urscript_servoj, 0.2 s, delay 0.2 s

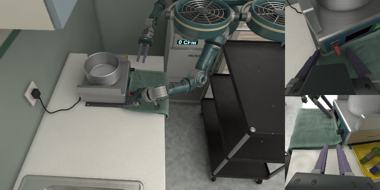R joints 78 10 -98 79 -88 22 -14, 399 159 969, 21 80 -56, 97 -25 1, 24. L joints 22 43 18 65 68 -72 -54, 450 428 931, 70 -27 -66, -37 -93 -1, 80. Torso joints 583. Camera 338 1072 1796, 4 -62 -79, -100 -5 0
servoj([1.3586, 0.1814, -1.7148, 1.3707, -1.5397, 0.3883, -0.2490]) # right
rq_move(179) # right
servoj([0.3828, 0.7506, 0.3172, 1.1426, 1.1867, -1.2590, -0.9452]) # left
rq_move(0) # left
set_torso([0.583])

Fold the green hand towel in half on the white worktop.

servoj([1.3593, 0.1824, -1.7161, 1.3734, -1.5420, 0.3875, -0.2453]) # right
servoj([0.2841, 0.7542, 0.3750, 1.2362, 1.2069, -1.2716, -0.9190]) # left
